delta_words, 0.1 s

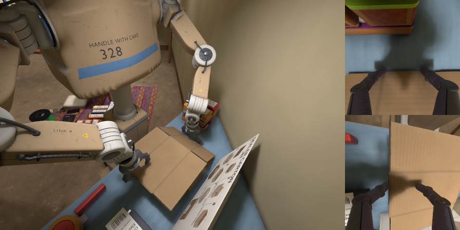R -90 605 291, 16 97 20, 61 -26 75, 57, tips 0 -36 146, 0 37 147. L 161 722 558, 13 98 17, 77 1 -63, 78, tips 0 48 146, 0 -47 146. Base. Camera 741, 5 70 71, 100 -7 0

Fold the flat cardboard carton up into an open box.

R right 3 up 12 away 4 tipaway 0 open 1t500501500i500501500 L left 7 down 2 near 7 tipnear 2 tipleft 2 open 1t500500500i500500501 B500500500
